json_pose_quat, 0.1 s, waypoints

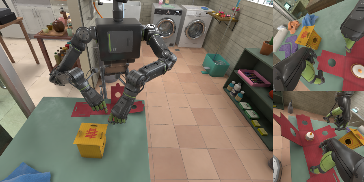R 419 -179 15, -9 14 -99, 83 56 0, 52, tips 16 1 124, 15 92 125, 6 43 74, -10 40 67, -22 39 60. L 563 -89 62, -8 11 -99, -54 83 14, 29, tips 16 -16 107, 16 -78 108, 6 -44 75, -10 -40 66, -21 -39 60. Base. Camera 1010 -165 619, -73 24 -64, 26 96 6
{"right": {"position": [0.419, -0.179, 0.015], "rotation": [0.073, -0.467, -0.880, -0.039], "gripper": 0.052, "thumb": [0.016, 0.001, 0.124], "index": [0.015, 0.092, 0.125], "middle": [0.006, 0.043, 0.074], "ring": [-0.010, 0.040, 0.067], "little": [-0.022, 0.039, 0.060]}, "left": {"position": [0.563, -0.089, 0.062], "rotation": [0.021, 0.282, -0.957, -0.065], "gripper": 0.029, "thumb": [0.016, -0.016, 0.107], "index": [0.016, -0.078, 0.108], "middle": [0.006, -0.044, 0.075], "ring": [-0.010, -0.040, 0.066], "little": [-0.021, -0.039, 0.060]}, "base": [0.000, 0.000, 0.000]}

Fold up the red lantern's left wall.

{"right": {"position": [0.418, -0.178, 0.009], "rotation": [0.071, -0.463, -0.882, -0.045], "gripper": 0.037, "thumb": [0.015, 0.005, 0.125], "middle": [0.006, 0.043, 0.073], "ring": [-0.010, 0.040, 0.066], "little": [-0.021, 0.039, 0.060]}, "left": {"position": [0.515, -0.076, 0.102], "rotation": [0.025, 0.276, -0.958, -0.067], "gripper": 0.028, "thumb": [0.015, -0.016, 0.106], "index": [0.017, -0.075, 0.106]}}
